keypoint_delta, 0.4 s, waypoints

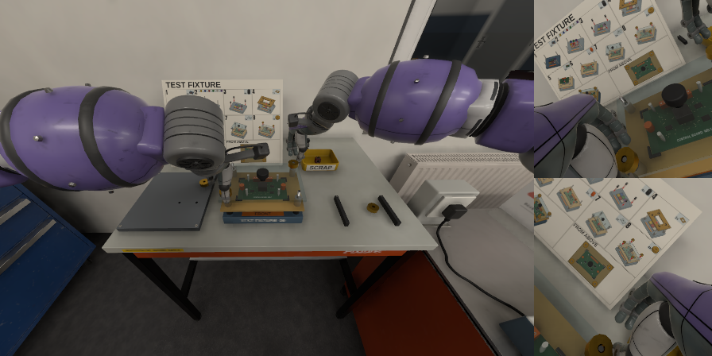R 87 294 447, 0 100 1, -25 -1 97, 24, tips 13 33 123, 24 72 125, 6 72 125, -10 40 66. L -98 295 302, 0 100 0, 26 0 -97, 35, tips 14 -22 125, 24 -72 125, 6 -72 125, -10 -40 66. Base. Head 0 40. Camera 406, 0 65 76, 100 0 0

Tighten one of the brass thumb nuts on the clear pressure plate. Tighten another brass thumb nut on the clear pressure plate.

R488501473504500483496500515t502484502i500501500r500500500 L500499499500501500500500500t500500500r500500499 B500500500
